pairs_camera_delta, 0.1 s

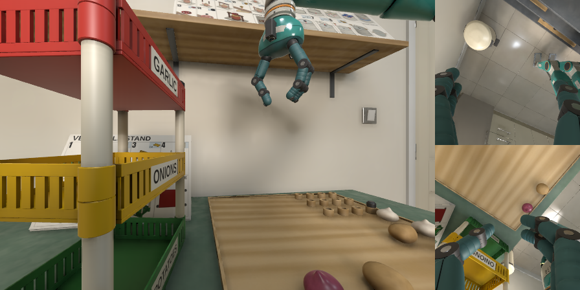R 128 -101 340, 0 100 0, 71 0 -71, 36, tips 0 -27 145, 12 26 146, -12 26 146. L -496 -29 -295, 0 100 0, 81 0 59, 126, tips 0 75 145, 12 -74 147, -12 -74 147. Base. Head -36 0. Camera 1088, 0 -100 0

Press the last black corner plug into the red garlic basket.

R: position x=+47 y=+33 z=+25 rotation rx=+0.0 ry=-5.0 rz=+0.0 thumb thumb_x=+0 thumb_y=+0 thumb_z=+0 index index_x=+0 index_y=+1 index_z=+0 middle middle_x=+0 middle_y=+0 middle_z=+0 | L: position x=+0 y=+0 z=+0 rotation rx=-0.1 ry=+0.0 rz=+0.0 | base forward=+0 left=+0 turn_left=+0.0
